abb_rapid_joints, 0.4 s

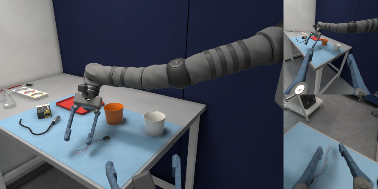R joints 70 -13 63 35 21 -118 97, 724 -99 60, 7 67 -74, 96 16 23, 59. L joints 1 31 1 115 -94 78 -84, 455 137 167, 27 -96 -7, -96 -27 2, 124. Camera 399 485 464, 15 -92 -36, -99 -16 -1
T_ROB_R: MoveAbsJ [69.7,-12.9,62.6,35.3,20.8,-118.1,97.4], vmax, fine, tool0;
T_ROB_R: g_MoveTo 59.0;
T_ROB_L: MoveAbsJ [0.9,31.2,0.8,115.2,-93.9,77.6,-83.7], vmax, fine, tool0;
T_ROB_L: g_MoveTo 124.0;

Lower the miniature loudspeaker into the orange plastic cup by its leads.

T_ROB_R: MoveAbsJ [66.5,-16.2,73.9,45.1,25.1,-118.7,111.6], vmax, fine, tool0;
T_ROB_R: g_MoveTo 46.1;
